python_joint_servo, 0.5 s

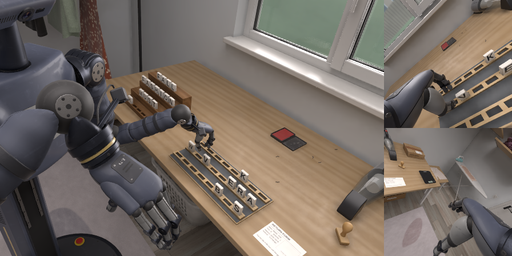R joints 102 50 -68 112 76 -98 58, 513 -203 1225, 0 0 -100, 100 0 0, 96, tips 15 -12 123, 21 106 124, 4 106 125, -13 107 122, -28 104 102. L joints -1 13 21 119 -12 -90 37, 423 466 864, 4 6 -100, -53 -85 -7, 25, tips 15 -27 124, 23 -67 125, 6 -67 125, -10 -40 66, -21 -39 60. Torso joints 720. Base. Camera 680 -490 1646, -26 78 -58, 93 36 8
right.servo_j([1.781, 0.880, -1.179, 1.959, 1.334, -1.716, 1.009])
right.gripper.move(0.096)
right.move_thumb(0.015, -0.012, 0.123)
right.move_index(0.021, 0.106, 0.124)
right.move_middle(0.004, 0.106, 0.125)
right.move_ring(-0.013, 0.107, 0.122)
right.move_little(-0.028, 0.104, 0.102)
left.servo_j([-0.019, 0.230, 0.364, 2.075, -0.218, -1.573, 0.647])
left.gripper.move(0.025)
left.move_thumb(0.015, -0.027, 0.124)
left.move_index(0.023, -0.067, 0.125)
left.move_middle(0.006, -0.067, 0.125)
left.move_ring(-0.010, -0.040, 0.066)
left.move_little(-0.021, -0.039, 0.060)
torso.move(0.720)
base.move(0.000, 0.000, 0.000)

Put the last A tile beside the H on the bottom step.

right.servo_j([1.780, 0.881, -1.179, 1.959, 1.334, -1.715, 1.009])
left.servo_j([0.271, 0.227, 0.069, 1.788, -0.361, -1.613, 0.830])
left.move_thumb(0.015, -0.028, 0.124)
left.move_index(0.023, -0.066, 0.125)
left.move_middle(0.006, -0.066, 0.125)
left.move_little(-0.021, -0.039, 0.059)
